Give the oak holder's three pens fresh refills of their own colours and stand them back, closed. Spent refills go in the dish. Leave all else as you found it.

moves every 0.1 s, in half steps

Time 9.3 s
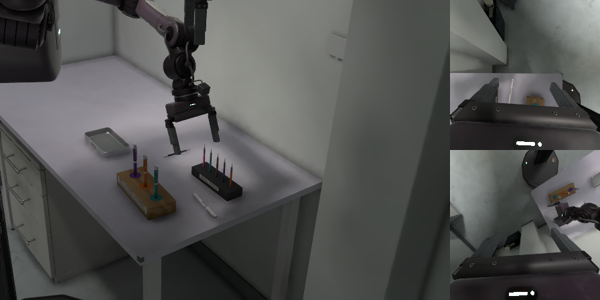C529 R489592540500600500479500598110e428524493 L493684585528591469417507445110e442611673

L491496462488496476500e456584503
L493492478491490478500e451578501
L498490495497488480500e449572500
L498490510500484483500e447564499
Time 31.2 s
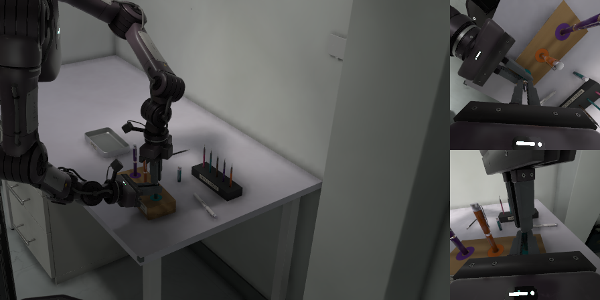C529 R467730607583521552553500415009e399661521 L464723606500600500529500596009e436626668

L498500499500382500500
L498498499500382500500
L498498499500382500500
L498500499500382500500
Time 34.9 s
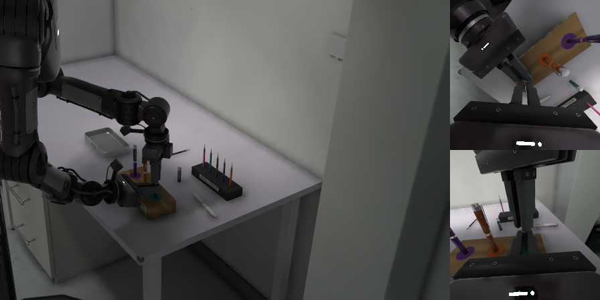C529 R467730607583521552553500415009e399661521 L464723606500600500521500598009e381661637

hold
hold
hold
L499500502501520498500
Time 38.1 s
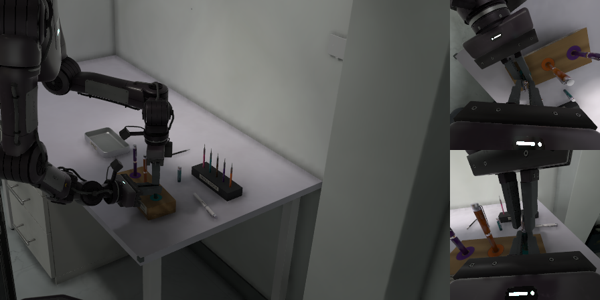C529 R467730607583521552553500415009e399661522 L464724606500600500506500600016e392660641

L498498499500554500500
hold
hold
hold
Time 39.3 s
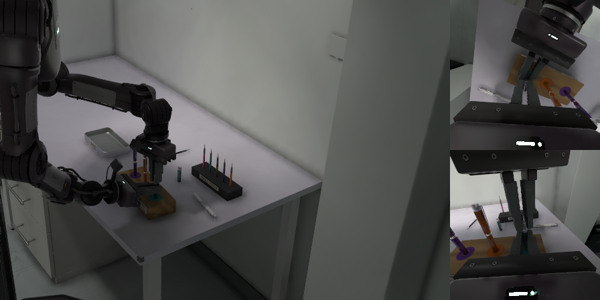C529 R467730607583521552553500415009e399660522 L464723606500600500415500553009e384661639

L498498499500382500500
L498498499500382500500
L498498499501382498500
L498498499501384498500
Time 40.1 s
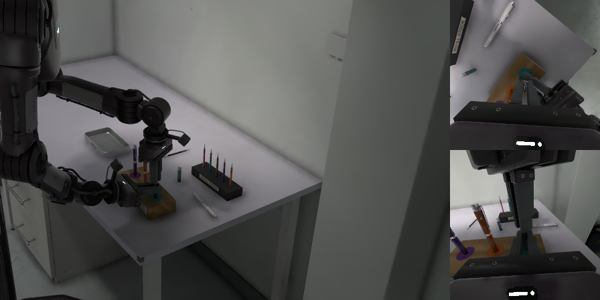C529 R467730607583521552553500415009e399660522 L464723606500600500467500405009e380661638

L500498500500382500500
L500498500500384500500
L500498500501382498500
L498498499501382498500
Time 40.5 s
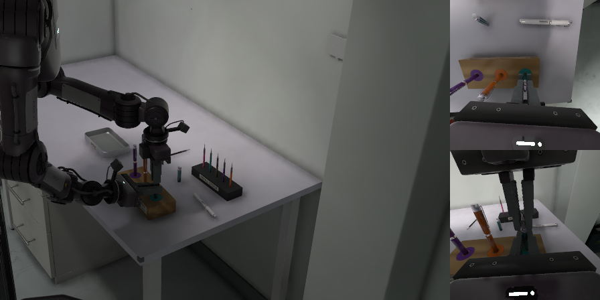C529 R467730607583521552553500415009e399660522 L464723606500600501554501416009e382661636

L498498499498382499500
L498500499498382499500e521498472
L498500499500384500500
L498498499500384500500
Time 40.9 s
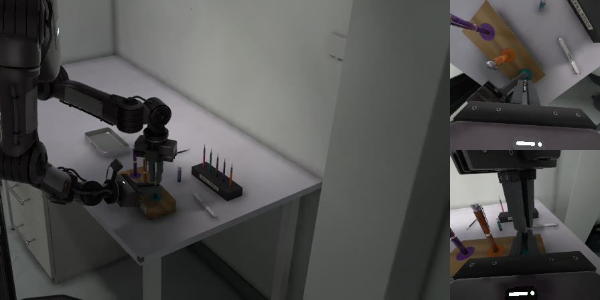C529 R467730607583521552553500415009e399661521 L464723606500600500599500489009e386661631

L498498499500382500500e514494475
L498498499500382500500e506496483
L497498501500382500500e503500493
L497498501500382500500e500502500
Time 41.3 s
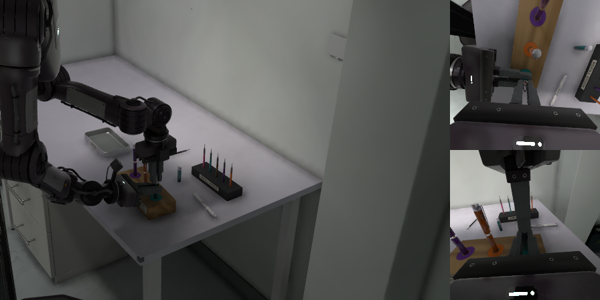C529 R467730607583521552553500415009e399660522 L464723606500600500571500571009e387660628

L498498499500384500500e500502500
L498498499500402500500e501500498
L498498499500446500500
hold
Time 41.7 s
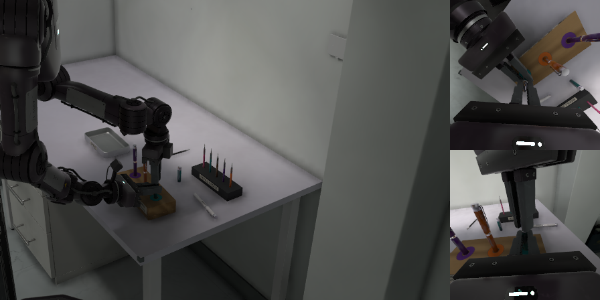C529 R467730607583521552553500415009e399660522 L464723606500600500521500598009e387660628

L498498499500498500500
hold
L498498499500500500510
L498498499500500500507
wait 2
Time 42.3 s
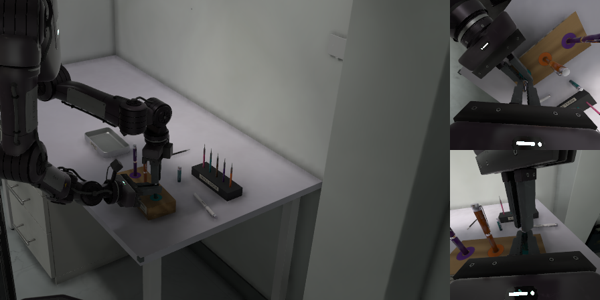C529 R467730607583521552553500415009e399660522 L464723606500600501521500598009e388660628

hold
hold
L497500501498518499500
L497500501498564499500
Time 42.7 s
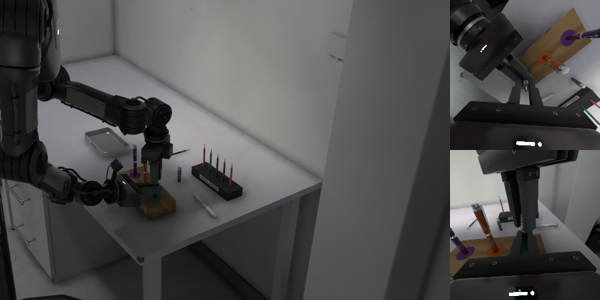C529 R467730607583521552553500415009e399660522 L464723605500600500533500595016e387660628

L497500501500602500500
L497500501500616500500
L497500501500618500500
L497500501500618500500
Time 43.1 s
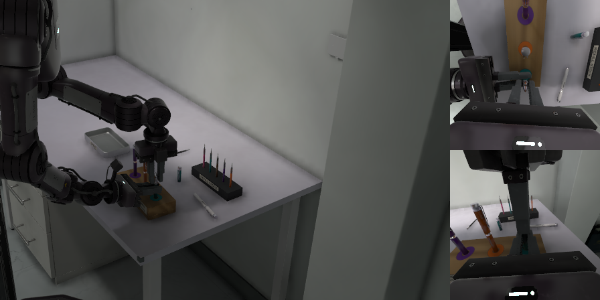C529 R467730607583521552553500415009e399660522 L464724605499600501594500535016e384661634

L499498502498618499500
L499498502498618499500
L498500499498618499500
L498500499500616500500
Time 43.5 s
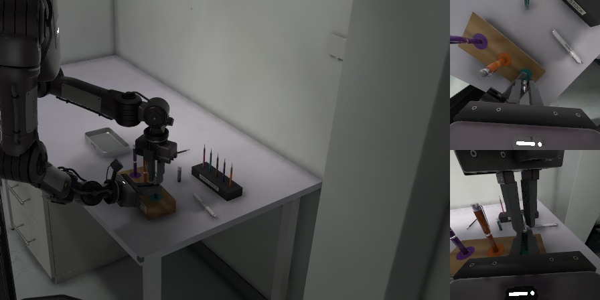C529 R467730607583521552553500415009e399660522 L464724606500600500586500449016e381661637

L498498499500616500500
L498498499500618500500
L498498499498618499500
L498500499498616499500
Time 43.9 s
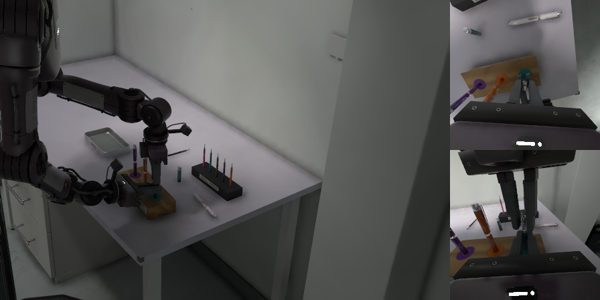C529 R467730607583521552553500415009e399660522 L464724606500600500514500401016e380661638

L498500499500618500500
L497498501500618500500
L497498501500616500500
L498498499500616500500
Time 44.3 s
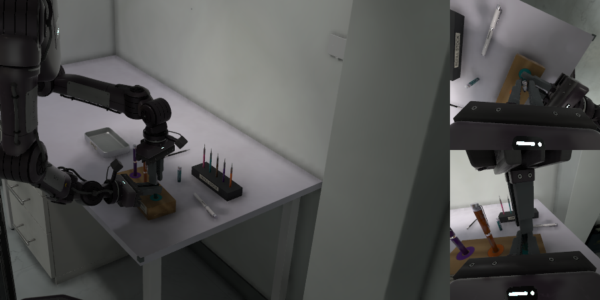C529 R467730607583521552553500415009e399660522 L464724606500600500431500427016e381661639

L498500499500618500500
L498500499500618500500
L498498499500618500500e535498503
L498498499500618500500
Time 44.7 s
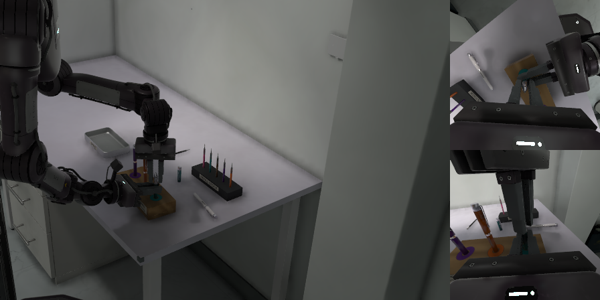C529 R467730607583521552553500415009e399661522 L464724606500600500400500509016e387661640

L500498500500618500500
L497500501500616500500e531496508
L497498501502616501500e515498501
L496500499502618501500e501500496
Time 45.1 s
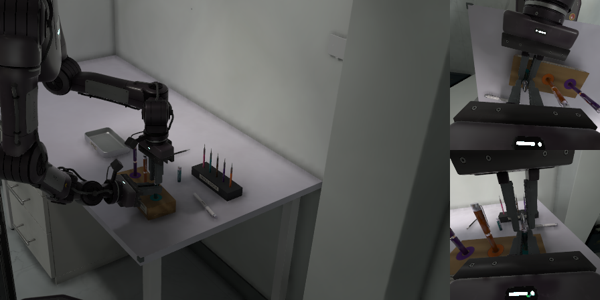C529 R467730607583521552553500415009e399661521 L464724606500600500444500583016e393660641

L498498499500618500500e503498499
L497498501500618500500e504498500
L497498501500598500484e503500499
L498500499500554500500
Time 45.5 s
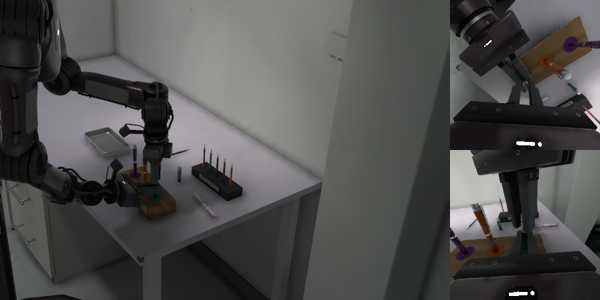C529 R467730607583521552553500415009e399661521 L464724606500600500518500598016e393660641

hold
hold
hold
hold
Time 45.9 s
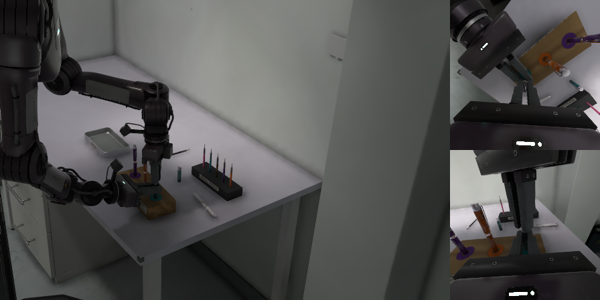C529 R467730607583521552553500415009e399661521 L464724606500600500521500598009e393660641

L498498499500482500500
L498498499500436500500
L498498499498396499500
L498498499498382499500
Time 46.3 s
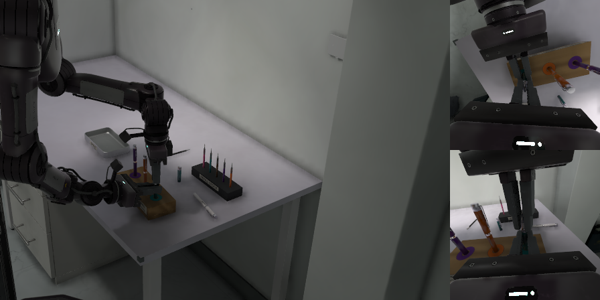C529 R467730607583521552553500415009e399661521 L464724606500600500467500594009e389661640

L498498499500382500500
L498498499500382500500
L498498499500382500500
L498498499500382500500
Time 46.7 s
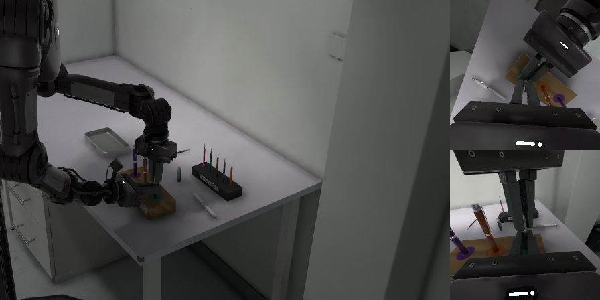C529 R467730607583521552553500415009e399661521 L464724606500600500406500533009e383661639

L498498499498382499500
L498498499498382499500
L499498497500382500500
L499498497500382500500
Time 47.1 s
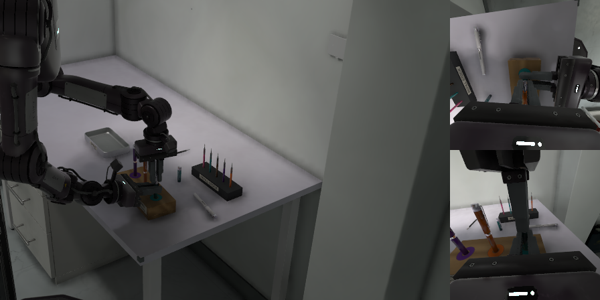C529 R467730607583521552553500415009e399661521 L464723606500600500416500446009e380661638

L499498497500384500500
L498498499501384498500
L498498499501382498500
L500498500498382499500
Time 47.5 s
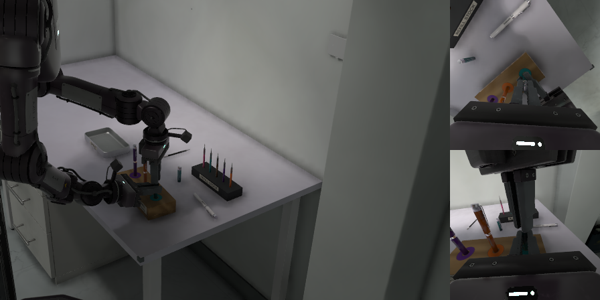C529 R467730607583521552553500415009e399661521 L464723606500600500489500401009e380661638

L500500500498382499500
L498500499500384500500
L498498499500384500500e518498481
L500498500501382498500
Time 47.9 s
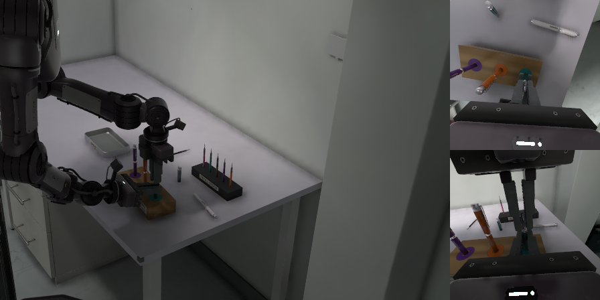C529 R467730607583521552553500415009e399661521 L464723606500600500571500429009e382661635

L500498500501382498500
L498500499500384500500
L498500499500382500500
L498498499500382500500e514496473
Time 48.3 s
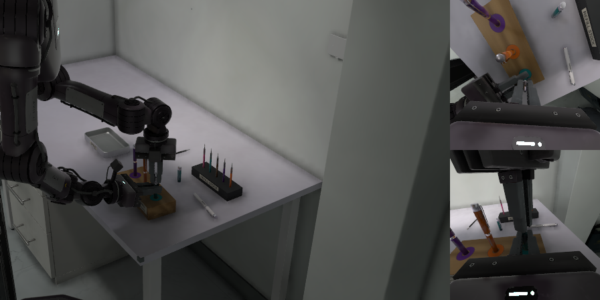C529 R467730607583521552553500415009e399661522 L464723606500600500599500512009e387660630

L498498499500382500500e506496483
L498498499500382500500e502500494
L498498499501384498500e501500498
L498498499500384500500e501500498
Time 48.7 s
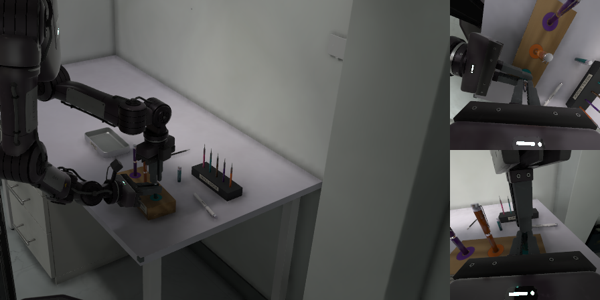C529 R467730607583521552553500415009e399661522 L464723606500600500554500584009e387660628

L498498499498400499500e501500498
L497500501500446500500
L498500499500484500500
hold
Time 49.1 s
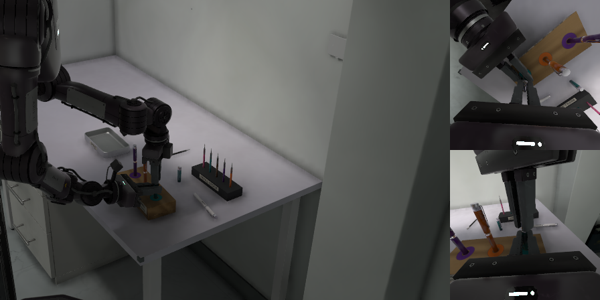C529 R467730607583521552553500415009e399661521 L464723606500600500521500598009e388660628

hold
L498494499
L498490499e501502515
hold
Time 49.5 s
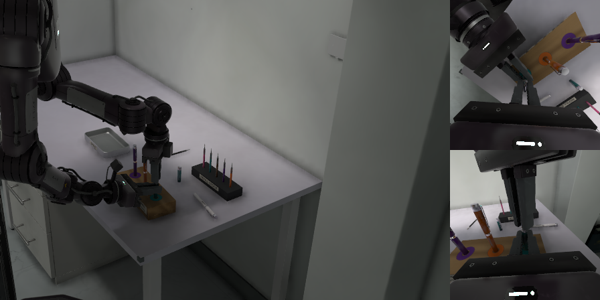C529 R467730607583521552553500415009e399661521 L464722605500600500521500598009e388660629

hold
hold
L497490501
L497480501
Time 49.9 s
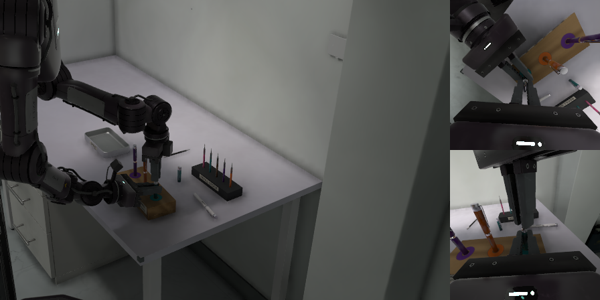C529 R467730607583521552553500415009e399661521 L464721605500600500521500598009e388660631

L499468502501502498500e512502543
L501458503501506496500e514500554
L505454508502520488500
L514458514506534479500
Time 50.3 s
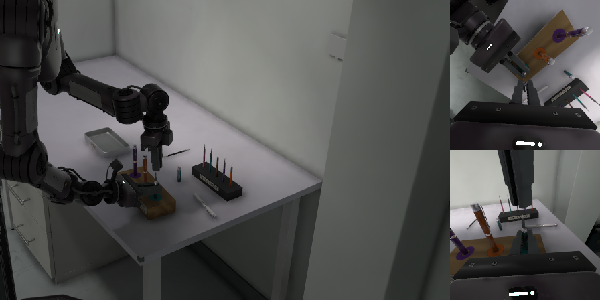C529 R467730607583521552553500415009e399661521 L466712607507600501531496595009e390660641

L524470522510550467500
L535478532513560460500
L543486546516562457500
L548494559520560458500e401494456
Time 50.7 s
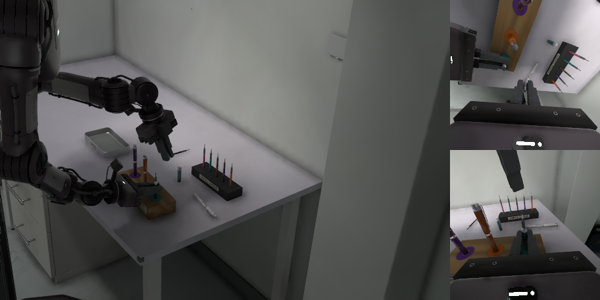C529 R467730607583521552553500415009e399661522 L474708615536593502565474572009e375661639

L548508576522560470500e432492470
L542520586523560485500
L525536593522558504500
L506550592521554519500
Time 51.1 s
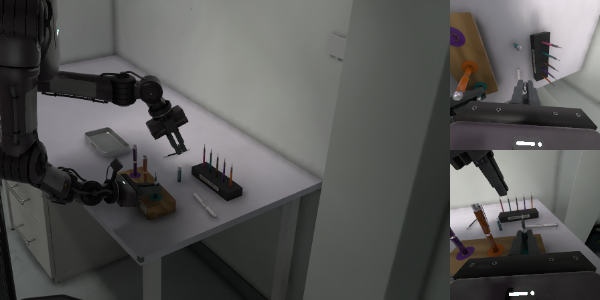C529 R467730607583521552553500415009e399661521 L482714634541591500587461532009e368660634

L483558585515546527500
L462566578511538532500
L443574566509522533500
L435580553505506532500
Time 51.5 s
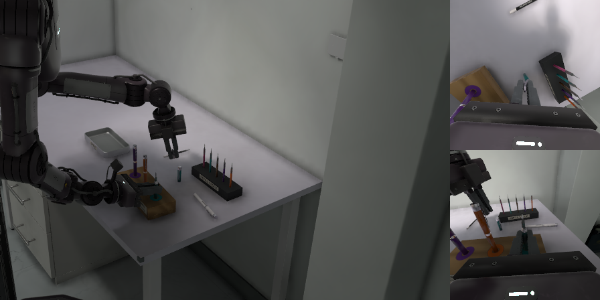C529 R467730607583521552553500415009e399661521 L473730649518598500598482508009e374661636

L439578537501494530500
L452570520501486526500
L469556510499488519500
L484542503500494511500
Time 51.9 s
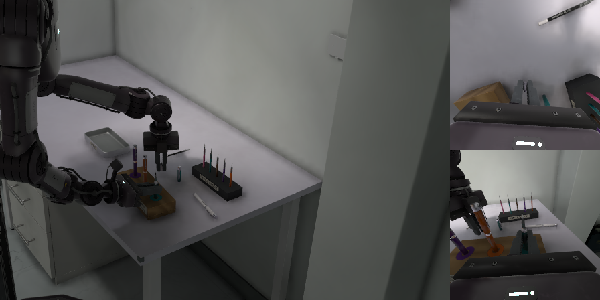C529 R467730607583521552553500415009e399661521 L464744654501600500599499515009e378661638

L496526500
L498516499500498500516
hold
hold
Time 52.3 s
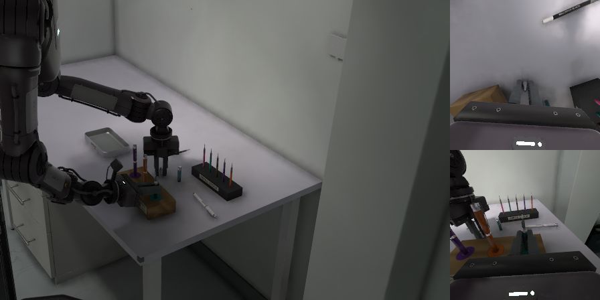C529 R467730607583521552553500415009e399661521 L464747654500600500599500516021e380661639

hold
hold
L498490499
L498480499
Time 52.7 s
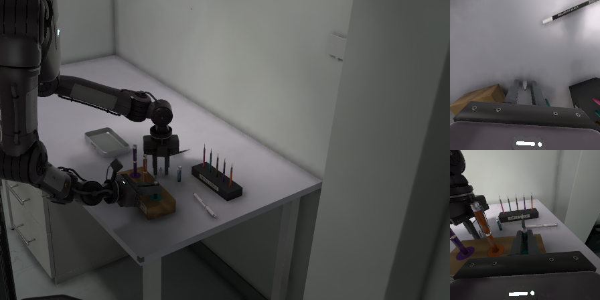C529 R467730607583521552553500415009e399661521 L464746654500600500599500516025e380661639

L498466499
L500458500
L498464499
L498476499
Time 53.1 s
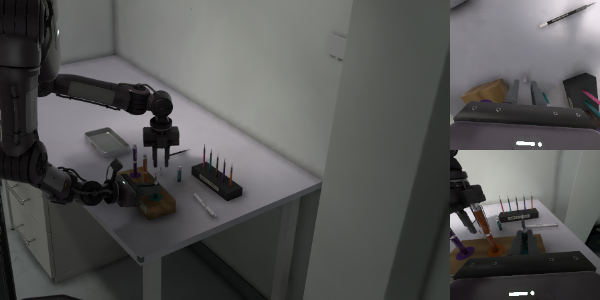C529 R467730607583521552553500415009e399661522 L464739654500600500599500516025e377661638

L498486499
hold
hold
hold
L500492487499514497497
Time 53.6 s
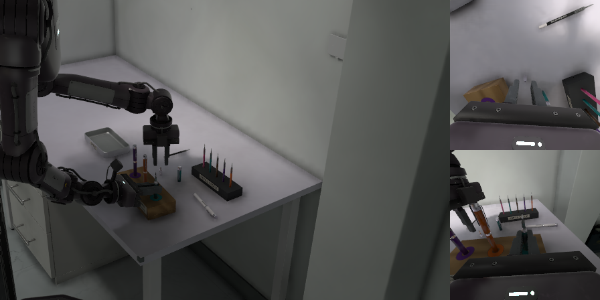C529 R467730607583521552553500415009e399661521 L464738654500600500599500516025e377661638

L504482474498530495500
L506470455496550492500
L509460441495568490500
L510452433497580486500e489498496
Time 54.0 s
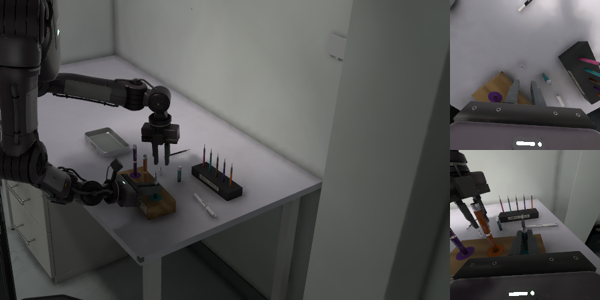C529 R467730607583521552553500415009e399661522 L466732645505600497598494480022e374661636

L511448431497584484500
L510450433500586478500
L508450434499586474500
L502452437503584469500
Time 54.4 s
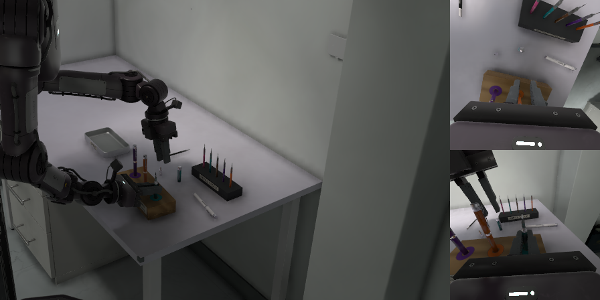C529 R467730607583521552553500415009e399661522 L468721630517598489563481425022e371660635

L498454437506582466500
L491458439511584466500
L486464439514584463500
L483478442516582463500
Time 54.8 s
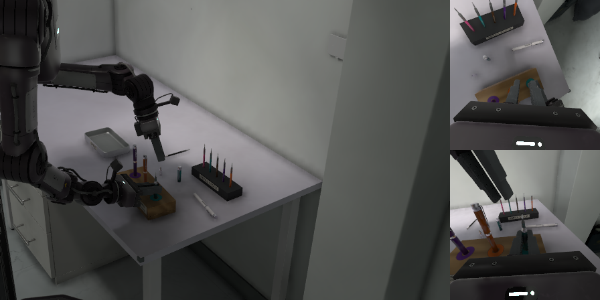C529 R467730607583521552553500415009e399661522 L467711616533592481500480402022e364659648

L482492446516580463500
L486512456514568469500
L493530467512550474500
L501542479508528484500
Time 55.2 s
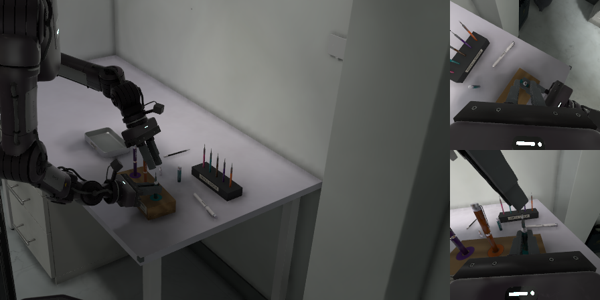C529 R467730607583521552553500415009e399661522 L464714607542586472448497414022e366653668

L504544491505512493500
L504534495
L501522496500500500478
L501510498
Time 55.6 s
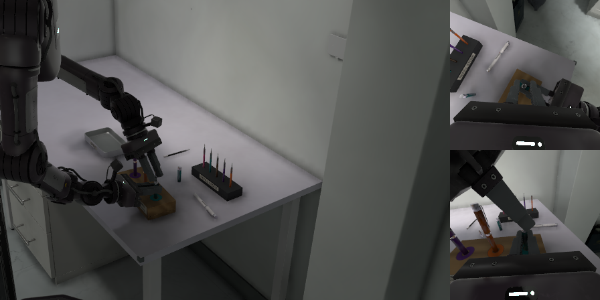C529 R467730607583521552553500415009e399661522 L465721605543586471444500417022e368654668

hold
hold
hold
hold
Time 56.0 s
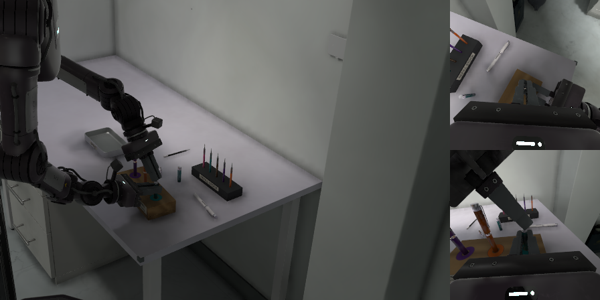C529 R467730607583521552553500415009e399661522 L465722605543585471444500417004e368654668

L498498499
L498490499
L498478499
L498460499
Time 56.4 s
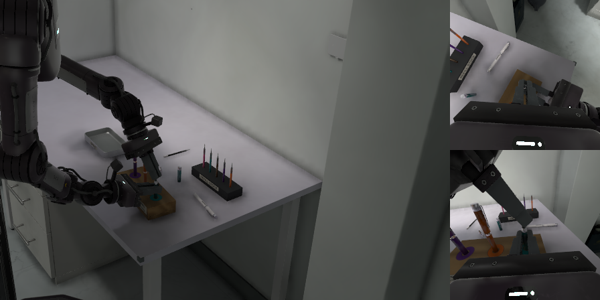C529 R467730607583521552553500415009e399661522 L465720605543585471444500417004e368654668

L498446499
L498436499
L498432499
L498434499
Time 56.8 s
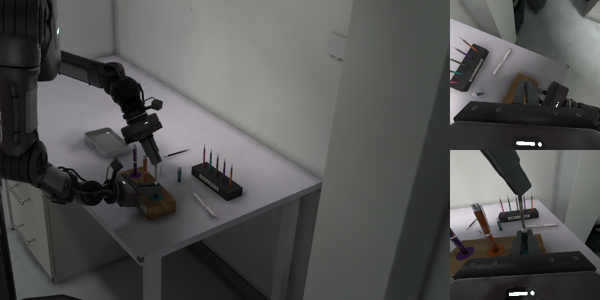C529 R467730607583521552553500415009e399661522 L465706605543585471444500417004e367654668

L498442499
L498456499
L499472497
L499486497
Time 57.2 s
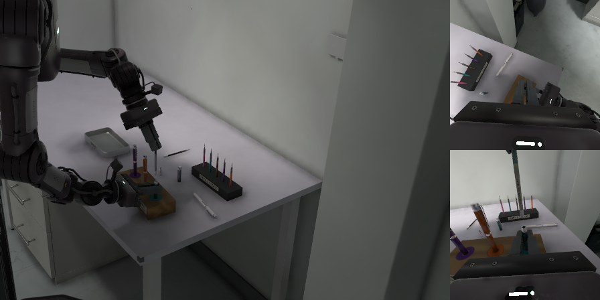C529 R467730607583521552553500415009e399661522 L465697605543586471444500417004e367655664

hold
hold
hold
L500490513499508497500e505498508
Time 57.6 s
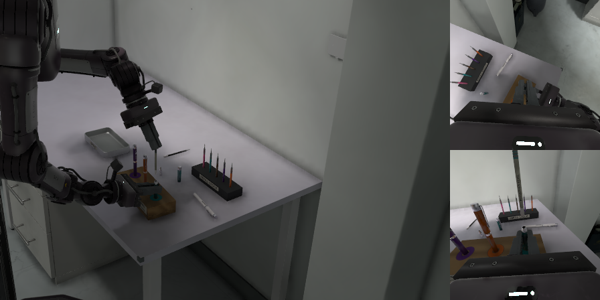C529 R467730607583521552553500415009e399661522 L465696605543585470443500418004e367655663

L498482527500518494500e507496515
L497478552502530490500e504488534
L494482573505538487500
L489492592508544484500
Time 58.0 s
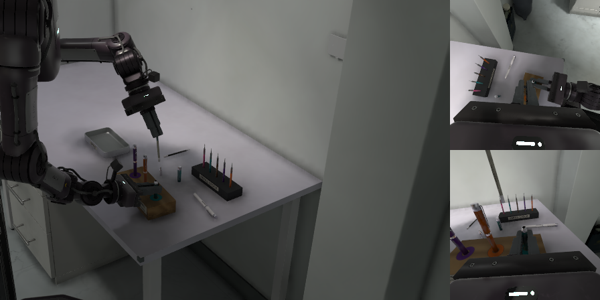C529 R467730607583521552553500415009e399661521 L465692618542582462425508434004e367652671

L485504601512548479500
L480512604515550476500
L477518602517548472500e455446551
L472522598520548469500e453446540
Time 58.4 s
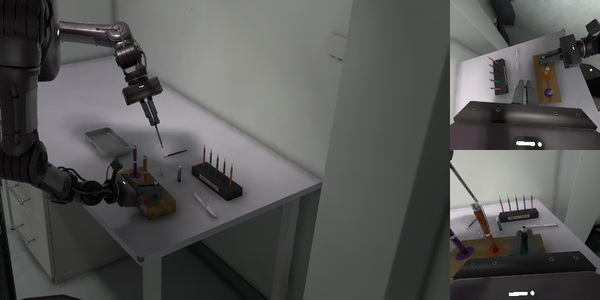C529 R467730607583521551553500415009e399661521 L460695641542579456410530467004e360640686

L469524595523548468500e457444535
L466526592525548467500e461444530
L460528590528550466500e464446527
L455530586530550464500
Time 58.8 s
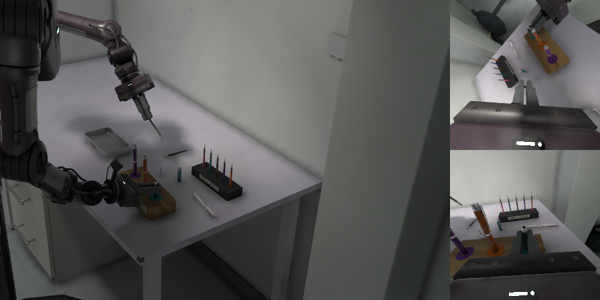C529 R467730607583521551553500415009e399661522 L452701662545577455417554509004e350628693

L454530583530550464500
L451532580530550464500
L448534577530550464500
L445534573533550463500
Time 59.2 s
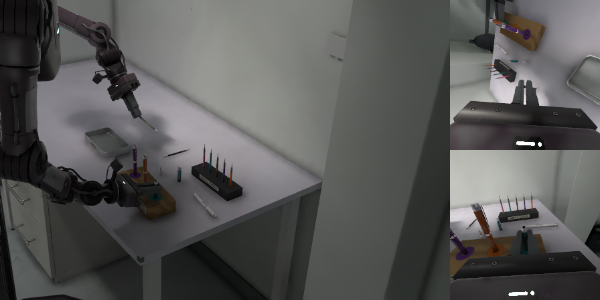C529 R467730607583521551553500415009e399661521 L442709680549575454445567550004e346617697

L442534570535550464500
L439536567535550464500
L436536563536552462500
L435538559537552463500
